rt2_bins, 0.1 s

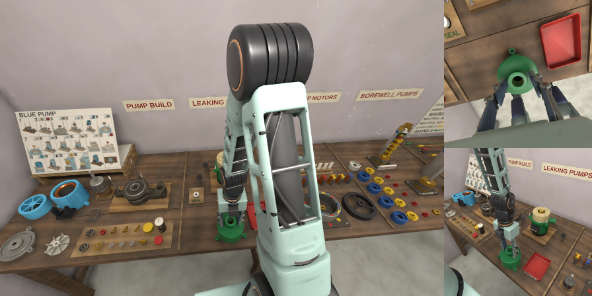R 335 19 82, -1 -1 -100, -10 -100 1, 58. Base. Camera 2 119 779, 73 -14 -66, -19 -98 0

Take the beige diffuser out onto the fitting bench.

0 129 128 138 128 128 128 147 128 128 128
